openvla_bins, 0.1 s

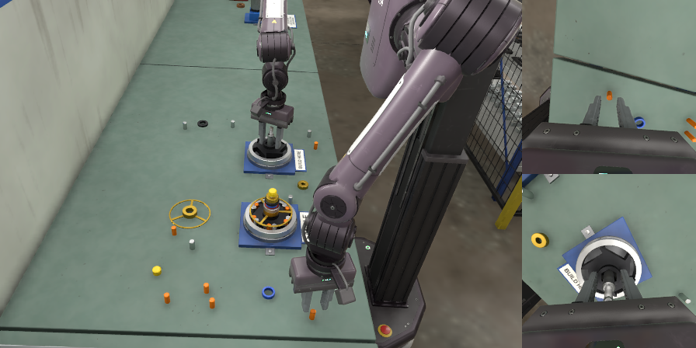R 27 -94 1238, -4 78 62, -90 -31 32, 40. L 106 254 833, -5 78 62, -98 7 -16, 27. Base. Camera 762, 5 -78 -62

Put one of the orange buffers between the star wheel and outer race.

128 130 130 128 128 128 70 128 128 128 128 128 128 63 128 128 128
